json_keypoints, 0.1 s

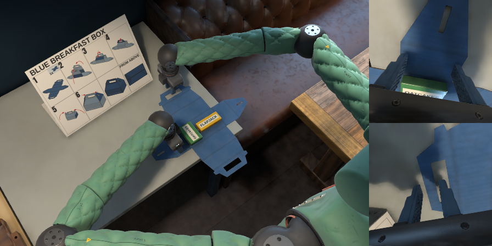R 852 116 18, 0 0 -100, -100 -10 0, 27. L 628 224 21, 2 -26 -97, 100 10 0, 70. Camera 31 549 1387, 42 -26 -87, -50 -86 1
{"right": {"points": [852.4, 116.3, 138.4, 875.2, 118.3, 18.3, 828.8, 113.7, 18.5]}, "left": {"points": [624.9, 254.2, 137.1, 672.9, 227.9, 21.1, 582.8, 219.2, 21.2]}}

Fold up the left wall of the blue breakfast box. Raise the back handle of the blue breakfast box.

{"right": {"points": [852.0, 116.5, 131.2, 874.9, 118.5, 11.1, 828.5, 113.9, 11.3]}, "left": {"points": [624.7, 254.1, 129.6, 672.5, 228.0, 13.5, 582.5, 219.3, 13.6]}}
